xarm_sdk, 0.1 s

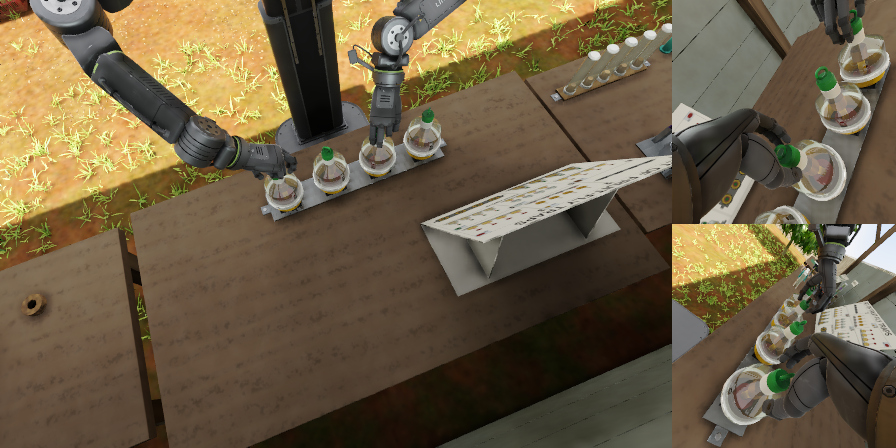R 503 -235 154, 0 -1 -100, 7 100 -1, 52, tips 12 6 104, 20 72 105, 5 72 105, -8 33 55, -18 32 50. L 502 14 154, 0 0 -100, -88 48 0, 34, tips 13 -16 104, 20 -63 106, 5 -62 105, -8 -34 55, -18 -33 49. Base. Camera 957 -201 841, -38 6 -92, 35 93 -8
right.set_servo_cartesian([503.2, -235.1, 153.7, -179.7, 0.0, 176.0])
right.set_gripper_position(553)
right.move_thumb(12.2, 6.5, 103.9)
right.move_index(19.8, 71.5, 105.1)
right.move_middle(4.9, 71.5, 105.2)
right.move_ring(-8.0, 33.3, 54.9)
right.move_little(-18.2, 32.4, 50.0)
left.set_servo_cartesian([502.2, 14.3, 153.6, 179.8, -0.1, -118.9])
left.set_gripper_position(360)
left.move_thumb(12.8, -16.0, 104.4)
left.move_index(19.5, -62.9, 105.5)
left.move_middle(5.0, -62.5, 105.3)
left.move_ring(-8.1, -33.6, 54.6)
left.move_little(-18.1, -33.1, 49.1)
base.move(0.0, 0.0, 0.0)

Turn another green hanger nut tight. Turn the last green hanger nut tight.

right.set_servo_cartesian([503.4, -235.4, 153.6, -179.7, 0.0, 176.0])
right.move_thumb(11.7, 6.9, 103.9)
right.move_index(19.8, 71.8, 105.1)
right.move_middle(4.9, 71.9, 105.2)
right.move_ring(-8.0, 33.3, 55.1)
right.move_little(-17.9, 32.5, 49.4)
left.set_servo_cartesian([503.1, 13.8, 153.6, 180.2, 0.0, -117.2])
left.set_gripper_position(364)
left.move_thumb(12.7, -16.1, 104.4)
left.move_index(19.6, -62.6, 105.5)
left.move_middle(5.0, -62.6, 105.3)
left.move_ring(-8.1, -33.7, 55.9)
left.move_little(-17.9, -33.1, 49.1)
base.move(0.2, 0.0, 0.0)
